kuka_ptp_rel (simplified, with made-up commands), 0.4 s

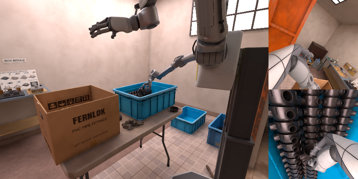R joints 55 62 -93 47 -20 52 -72, 731 -436 213, 68 66 -31, -44 4 -90, 0, tips 17 42 133, 24 56 135, 6 56 136, -11 47 60. L joints -2 127 28 133 -125 77 -11, 538 376 706, 92 -14 -37, -19 -98 -9, 104, tips 9 10 133, 25 -112 135, 7 -113 135, -11 -113 131. Torso joints 864. Base. Camera 60 908 612, 48 -84 -26, -87 -50 -1

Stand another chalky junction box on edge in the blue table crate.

R: PTP_REL {A1 -0.68, A2 -2.72, A3 -0.46, A4 -4.27, A5 -0.15, A6 1.80, A7 -2.55}
R: GRIP(0.3)
R: SET_middle({middle_x -0.1, middle_y -2.5, middle_z -1.6})
L: PTP_REL {A1 -0.16, A2 0.14, A3 0.05, A4 -0.10, A5 0.00, A6 -0.11, A7 0.07}
